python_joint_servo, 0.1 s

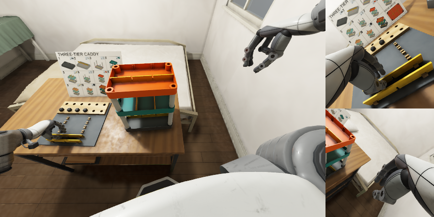R joints 97 130 -72 130 -75 69 -154, 364 -402 421, 1 1 -100, 100 -1 1, 19, tips 16 33 134, 26 68 135, 6 68 136, -10 43 71. L joints 46 88 -90 109 1 -12 88, 561 425 43, 10 -3 -99, -94 32 -10, 13, tips 16 -36 134, 25 -65 136, 7 -65 135, -11 -43 71. Torso joints 694. Base. Head -17 52. Camera 125 -22 626, 59 -18 -79, -30 -95 0
right.servo_j([1.685, 2.264, -1.259, 2.268, -1.311, 1.206, -2.685])
right.gripper.move(0.019)
right.move_thumb(0.016, 0.033, 0.134)
right.move_index(0.026, 0.068, 0.135)
right.move_middle(0.006, 0.068, 0.136)
right.move_ring(-0.010, 0.043, 0.071)
left.servo_j([0.799, 1.543, -1.572, 1.898, 0.012, -0.215, 1.536])
left.gripper.move(0.013)
left.move_thumb(0.016, -0.036, 0.134)
left.move_index(0.025, -0.065, 0.136)
left.move_middle(0.007, -0.065, 0.135)
left.move_ring(-0.011, -0.043, 0.071)
torso.move(0.694)
base.move(0.000, 0.000, 0.000)
head.move(-0.301, 0.901)

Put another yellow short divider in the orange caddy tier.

right.servo_j([1.684, 2.266, -1.260, 2.269, -1.312, 1.205, -2.686])
left.servo_j([0.774, 1.533, -1.550, 1.888, 0.000, -0.215, 1.538])
left.move_thumb(0.016, -0.036, 0.135)
